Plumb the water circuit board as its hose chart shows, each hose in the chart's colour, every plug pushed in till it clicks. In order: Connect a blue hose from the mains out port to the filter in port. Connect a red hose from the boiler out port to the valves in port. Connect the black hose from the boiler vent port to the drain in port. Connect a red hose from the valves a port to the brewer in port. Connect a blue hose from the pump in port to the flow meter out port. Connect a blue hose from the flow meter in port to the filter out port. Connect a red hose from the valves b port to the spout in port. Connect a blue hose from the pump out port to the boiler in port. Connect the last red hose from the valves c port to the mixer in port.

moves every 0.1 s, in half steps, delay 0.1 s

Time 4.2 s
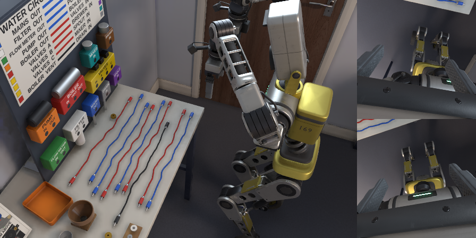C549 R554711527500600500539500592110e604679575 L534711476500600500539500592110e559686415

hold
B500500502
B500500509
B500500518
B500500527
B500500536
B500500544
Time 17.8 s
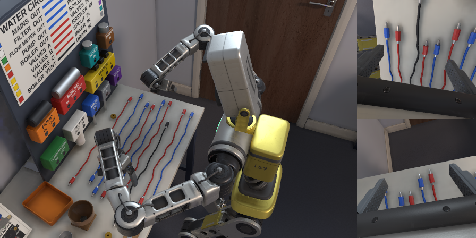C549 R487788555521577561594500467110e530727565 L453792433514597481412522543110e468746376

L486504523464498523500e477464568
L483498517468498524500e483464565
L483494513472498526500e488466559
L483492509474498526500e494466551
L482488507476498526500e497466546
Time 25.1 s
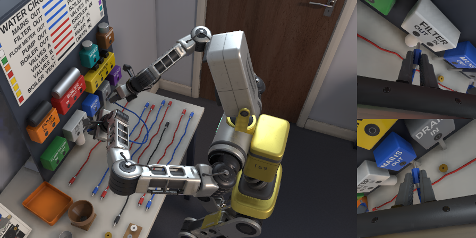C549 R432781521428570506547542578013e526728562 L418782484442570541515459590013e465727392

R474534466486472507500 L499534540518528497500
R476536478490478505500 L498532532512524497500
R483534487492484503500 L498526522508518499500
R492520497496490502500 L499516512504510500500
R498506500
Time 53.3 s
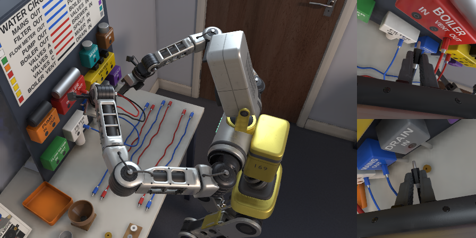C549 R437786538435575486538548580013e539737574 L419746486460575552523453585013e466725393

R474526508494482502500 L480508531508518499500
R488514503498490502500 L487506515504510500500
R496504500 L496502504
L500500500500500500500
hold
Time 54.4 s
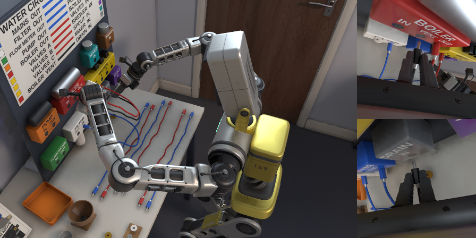C549 R432789540438575476530550581013e536741572 L414746491465573558531450581013e464728397

R482500505 L480498507
R480500507 L478498508502500502500
R479498510500502502500 L476498508502498504500
R473498510500502504500 L472498508
R473496510 L472496508502498504500
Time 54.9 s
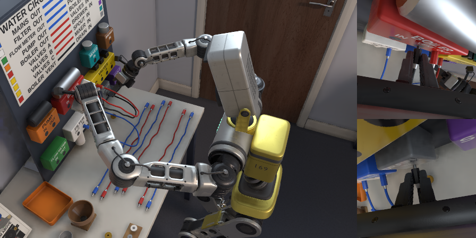C549 R429789541439576476530550581013e532742570 L411746492466574558531450581013e464728401

R475496510500502506500 L472496508
hold
R484496507
hold
R486496507 L482498505
R492498503500502502500 L492498503502498504500
R500500500500500500500e504488502 L500498500500500500500
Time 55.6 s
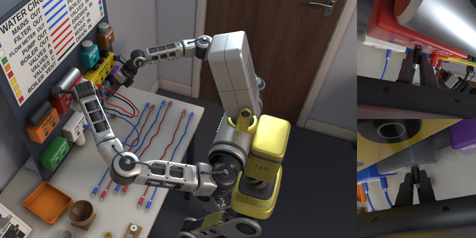C549 R428789542439575476530550581013e531742569 L410746492466574558531451581013e464728402

R502500498e504488502 L502498500
R502500498500500500510e504498502 L502500500500502500510
R502500498500500500508 L502500500500500500508
R504498502 L502498496
R520484505 L509482485500496500500
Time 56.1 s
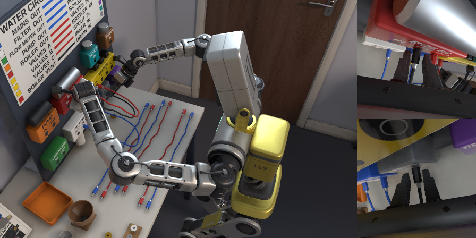C549 R428789541439576476530550581021e532741570 L410746492466574558531451581021e464728401

R539466507 L520464471498492502500
R557452512502504500500 L525452456494482504500
R567454513502506498500 L522456446492472505500e519456463
R567480511504514498500 L518484443490466505500
R563512512506520498503 L514520441488464505503
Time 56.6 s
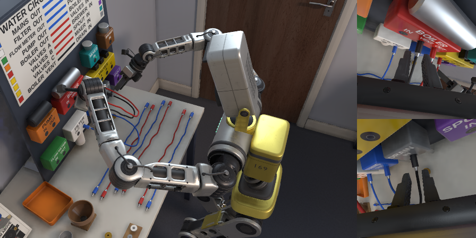C549 R439780544438576478532549581021e542736575 L414738484457575551522454586021e467721394

R559538510508526495500 L510550437488464503500
R559552510510530493500 L509564435488466503500
R559560508512532493500 L511576435488466503500
R557562506510534493500 L511582435486466501500
R551560506510534493500e498506500 L512582437486466499500
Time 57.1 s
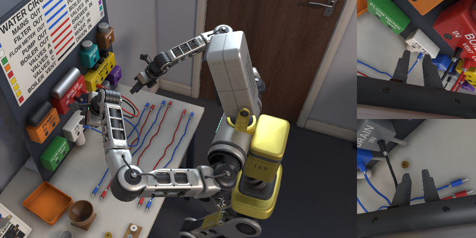C549 R457791546439579502555540573024e553737580 L418752465441577524491465593024e469722383

R545552507509534491500 L512578441488464501500
R540542505509534491500 L512574445488464501500
R536538503509536491500 L514570449488464499500
R530528504509534489500 L515566455488466497500
R526520504507534489503 L515562457488466497503
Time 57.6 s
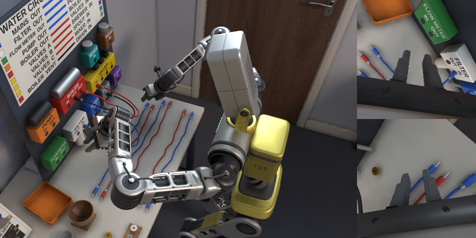C549 R467803548448582525576531557024e549738579 L421771451438578498464474590024e469725382

R522512502507534489500 L517558461490464497500
R518508501507534487500 L518554465490464497500e490510525
R514502501505534486500 L518550467490464495500
R510498501505534486500 L518548469490464495500
R508496499505532488500 L520548471490466495500
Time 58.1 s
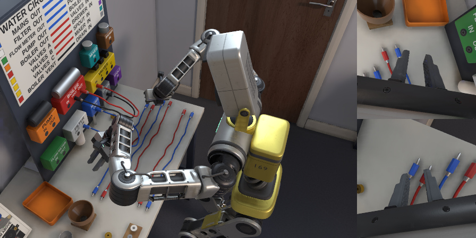C549 R473806548468584543593519532027e538738574 L425786441445578470436484575027e466729387

R508496499505532488500 L520548473490466495500
R506498500503532488500 L518546475491464493500
R504498498501532488500 L518546477491464493500
R502500498501528488500 L516544477493468492500e494516526
R500502498501526488500 L515538481493470492500e496504528
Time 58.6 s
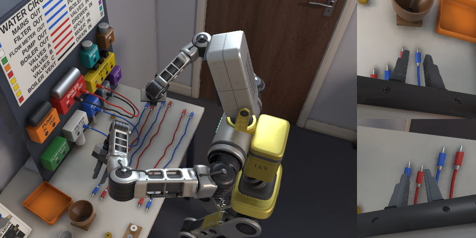C549 R475805548495585552600506500027e527738566 L431800433466577447413495549027e463736395

R500504498501520492500 L511528489496476494500e497504520
R498504498500514494500 L510520493498482496500
L506510496
R498500498500502500500 L502504500500498498500
hold
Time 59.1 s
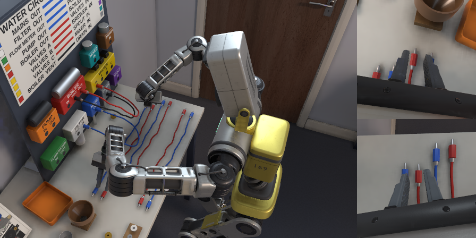C549 R474806548507585552599500487027e524739563 L433805431478577440406500534027e462738399

L500500500500500500500
R502504500 L500502500
R502516502 L500514500
R500528502 L498528500500498500500
R498536502 L498536500
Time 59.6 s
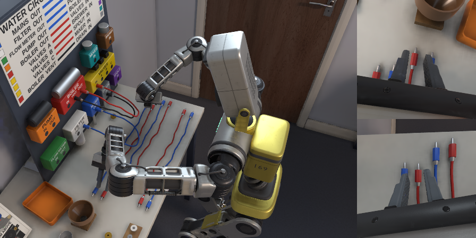C549 R474808548507585552599500487027e524741563 L433808431478577440406500534027e462739399

R498536500 L500536500
R500528500 L502528500
R500516500 L500516500
L500506500
hold
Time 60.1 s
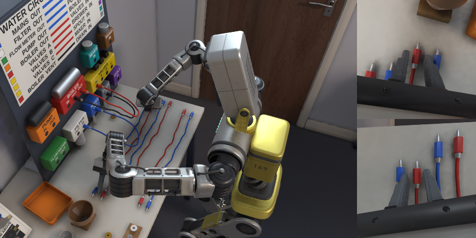C549 R474814548507585553599500487027e523744562 L433814431479577439406500533027e462743401

hold
R500504500500498498494 L500500500500500500494
hold
R500502500500500500500
R500498500
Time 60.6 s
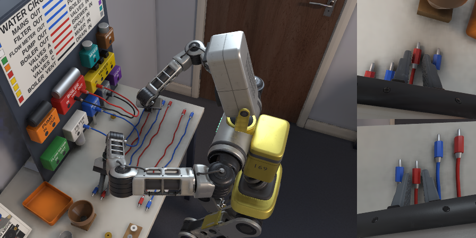C549 R474815548507585553599500487021e523744562 L433815431479577439406500533021e462743401

R500498500500500500480 L500500500500500500479
hold
hold
hold
R500486498e500482498 L500486504500502502500
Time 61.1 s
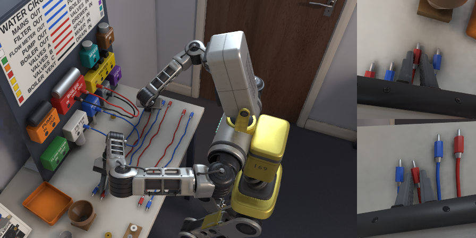C549 R474815548507585553599500487013e523744562 L433815431479577439406500533013e462743401

R498460496500496502500e504472502 L501462514500508502500
R500430498500492504500 L499434520502516504500
R502406506500488504500 L498412526505526508500
R501400512500484506500 L500404530505534510500
R497408514501482508500 L507406536505536510500e513440487
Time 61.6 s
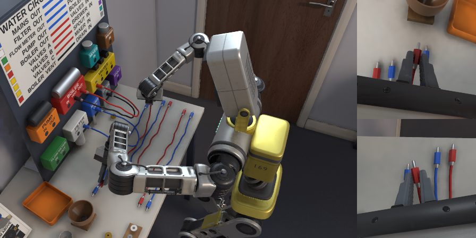C549 R474799548501585553600503494013e526736564 L433799436467577445412495547013e463735399

R491420515501478508500 L517412545505538508500e520424499
R485430511499474508500 L530414552502538504500e521430507
R481438509499474510500 L538418557502538504500e519446509
R477444510499472512500 L542420561504538504500e519452511
R472450508499470512500 L547422567504538502500
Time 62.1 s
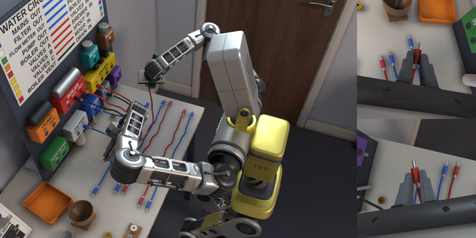C549 R470778552480584550597512519013e537726570 L441774450444576466437487576013e468716399

R472452508497470512500 L551426571504536502500
R472454508495470512500 L547432573504536502500
R472452506495468514500 L542438579504538502500
R472452506495466512500 L534444588506538504500
R474450508493466513500 L527454596510538503500
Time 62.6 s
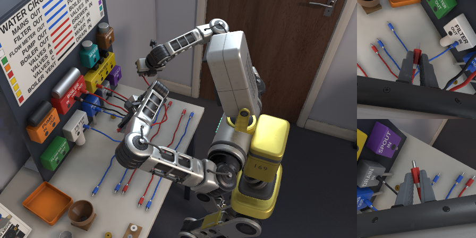C549 R463765553457582537586524546013e545724574 L453756471435575490467483593013e473707406

R477446510491466511500 L517466605512536503500
R479442510493466511500 L508480612514536503500
R480442507493466511500 L496492615516534503500
R482446507491466511500 L486502615518532501500
R485448509491468509500 L478512616520530501500
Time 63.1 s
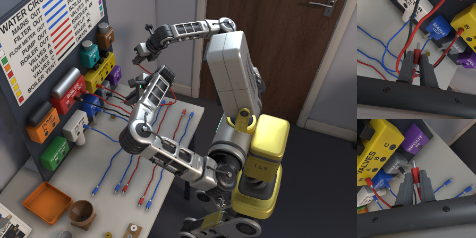C549 R457750556441579515565536567013e553725577 L454751500435573521497471596013e473709419

R483450509490468507500 L472520614520528499500
R477450510490468507500 L461524607520528499500
R469452510490470507500 L451528602518528499500
R461456511490472507500 L442530588518528497500
R455464511492474505500 L435532571516526497500
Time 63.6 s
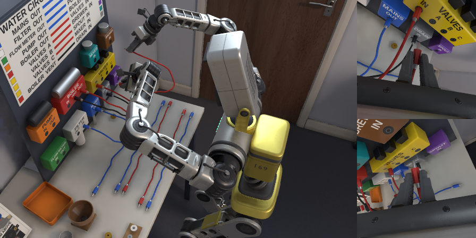C549 R450737558435575490541546579013e550726577 L444757528446569548520456587013e471721430

R453476511494478504500 L435530549512522499500
R459484509494484502500e462490479 L444526528508516499500
R472492506496492502500 L461516511
R488496503 L482508501502502500500
hold
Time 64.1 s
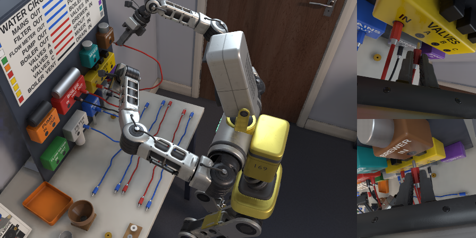C549 R442733560436573478530550581013e542724572 L432762535453566558530450581013e469729432

hold
hold
hold
R500500500500498500500
hold
hold
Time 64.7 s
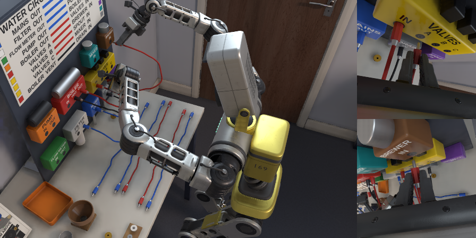C549 R442733560436573478530550581013e542724572 L432763535453566558530450581013e469730432

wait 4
R492498503500500498500 L490498503500502498500
R482498507 L482498507500504498500
R478500506 L480500507500504498500
R480502507 L482500507
R480500507 L480498507
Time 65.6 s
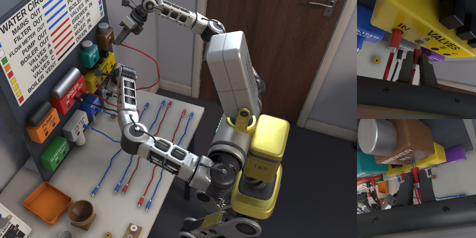C549 R438733562436574478530550581013e538724570 L429763537455567559531450581013e469731434

R475500510500502502500 L474498508500498502500
R471500512 L471498510502498504500
R471498512502502506500 L471498510
R471500512 L471498510
hold
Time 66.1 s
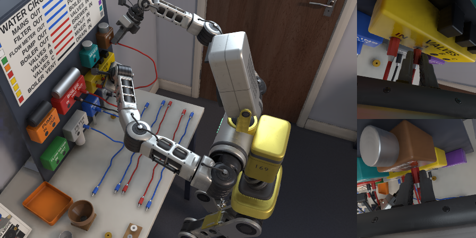C549 R436733563437575478530549581013e534723567 L426762538455568558531450581013e470732437

R479498510500504506500
hold
hold
R490500505500502504500 L490498503502500504500
R500500500500500502500 L500500500500500500500
R502500500500500500500 L502500500
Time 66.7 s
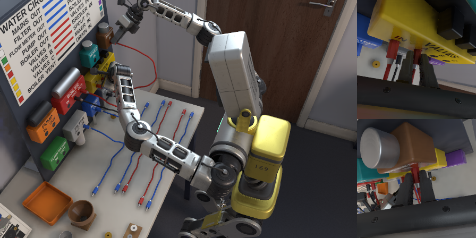C549 R436733563438575478530549582013e534723567 L426763538455568558531451581013e470732437

R502500500500500500510 L500500500500500500510
R500500500500500500508 L500500500500500500508
hold
L502500500
R504498500 L502496496
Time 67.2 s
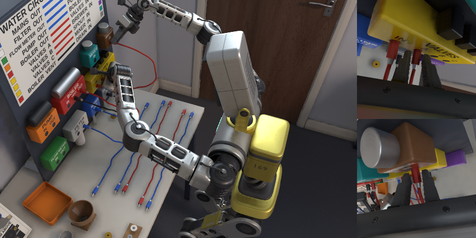C549 R436733563438575478530549582021e535723568 L426763538455568558531451581021e470732437

R520484503 L513482485500498500500
R539468507502502500500 L526466472500496500500
R561456510502504500500 L543446459498492502500
R573452511504508500503 L552436448496488502500
R581464512506512500500 L554438438494482502500
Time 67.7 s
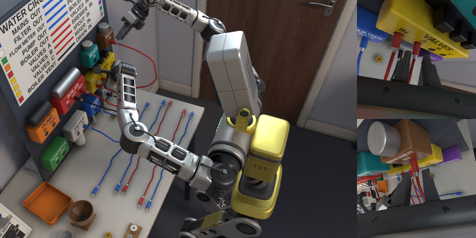C549 R443727564437575479531548582021e541721570 L431756532453568557528451582021e469726430

R583482510508514499500 L549448426492478501500
R583510508508518499500 L538464413490472501500
R583534506510524499504 L529478400488468501503
R580554502514526497500 L520492392488466501500
R576568501514526497500 L514502389486466501500
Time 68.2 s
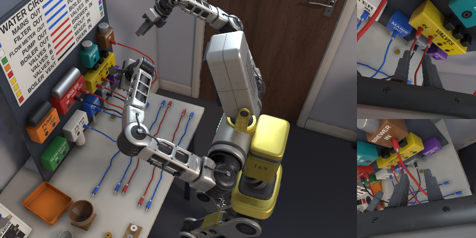C549 R465726566435576495544543579028e561723579 L443744511441570540511457590024e471713418

R570576499514526497500e567530513 L506510389486466499500
R566582497514528495505e559528510 L502516392488466497500
R558584492514528495500 L499526394488464497500
R549588488514528493500 L495534396486464497500
R539590487514528493500 L491544404486464497500
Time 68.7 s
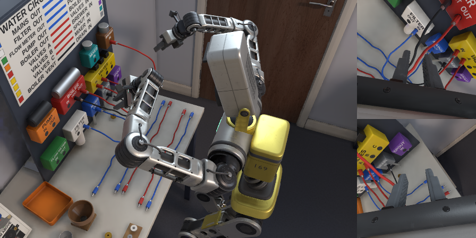C549 R485748566440576524566530569033e578733582 L445748480433573510479468592024e472709402

R529590482512528493503 L486552411488464495503
R518592477512528493500 L482564417488464495500
R508594473514528493500e440494498 L479572423490464495500
R500592470511528491500 L475578432490464495500
R492590469511528491500 L472582438490466495500
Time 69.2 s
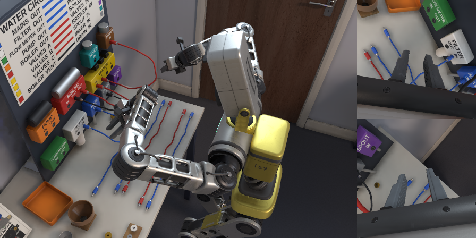C549 R491773560454575548583518552036e566734582 L440763458437576481449479583027e469715397

R484590467509526491500 L470586444491468493500
R476586466509524491503 L468588448491468493500
R470580468510524493500 L469588452491468493500
R466576472508524493500 L469588456491468493500e485544515
R459566481505522492500 L469582458493466492500e487542517
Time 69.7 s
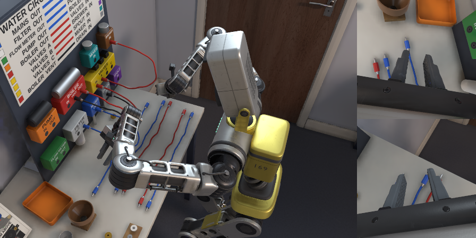C549 R485796552473573563594507532039e537739573 L432787443452577457425489565027e464727398

R451554487505518492500 L471574462493466492500e489542519
R446536498506514494500 L474562470495468492500
R444520506504512496500 L478550477495470492500
R449504512502508498500 L485534485496476494500
R459496513 L489520491498484494500
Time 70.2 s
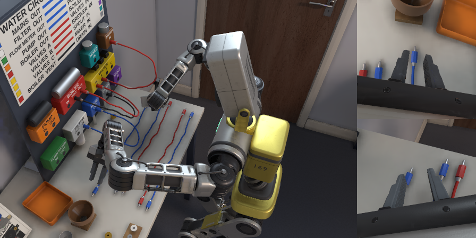C549 R472806550487571569598500518039e524745564 L426803435471577443410498543027e462736403

R477494510 L496508496500492498500
hold
L500500500500500500500
R500500500500500500500
hold
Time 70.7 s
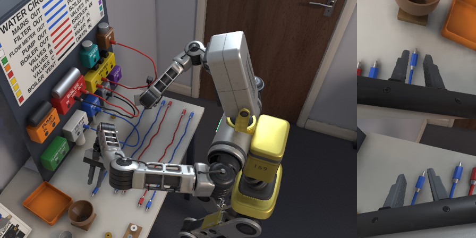C549 R467805552488571570599500517039e522744562 L424806434477577440407500535027e462738405

R500502500 L500502502
R500514500 L500514502
R500528500500498500500 L498526500500498500500
R500536500 L498536500
R500536500 L500536500
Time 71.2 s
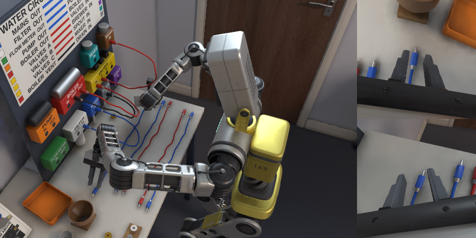C549 R467808552488571570599500517039e522746562 L424808434478577440406500535027e462740405

R500528500 L500528500
R500518500 L500516500
hold
L500502500
R500500500500500500489 L500502500500500500494
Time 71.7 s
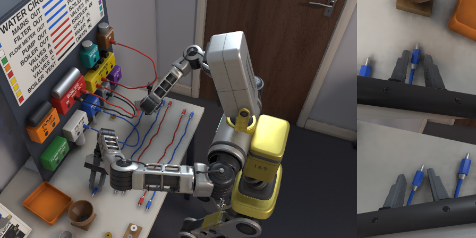C549 R467815552488571570598500517039e521749561 L424814434478577440406500535027e462743407

hold
hold
hold
R500500498500500500472 L500498500500500500479
hold
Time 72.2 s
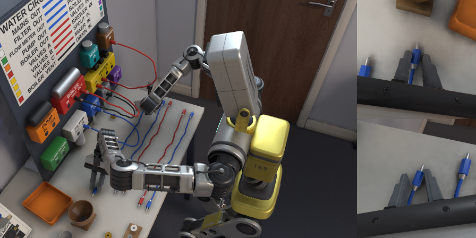C549 R467815552488571570598500517015e521749561 L424815434478577440406500535013e462743407

R502502502
hold
R502498502 L500496498
R503482492500496502500 L500474500500504502500
R505462480498490506500 L500448500500508504500
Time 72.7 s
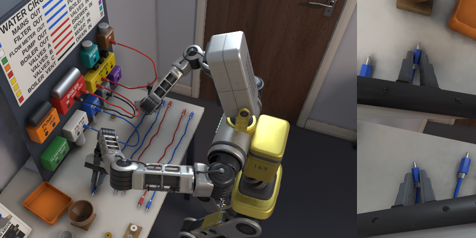C549 R467814551487571569598500518013e521749561 L424814435478577440406500535013e462743407

R512448467497482514500 L500422494502516506500
R517446459495476518500 L499408488502522506500
R516450443493472519500 L495402488505528508500
R511458427493472519500 L490404497505532508500
R504468412493474517500e485482485 L484410505505534510500
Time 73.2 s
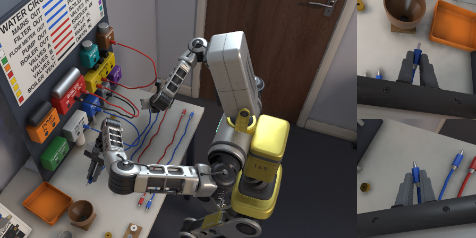C549 R470800538461570560591517539013e526742565 L423789433460577450417493555013e465728394

R499476402493474515500 L481418513507534510500
R495482396493476513500 L479426520507534508500
R490486392493476511500 L478430524506534506500
R484490393493478509500 L478434524506534506500
R477490395493478511500 L478438524509534507500e518476471
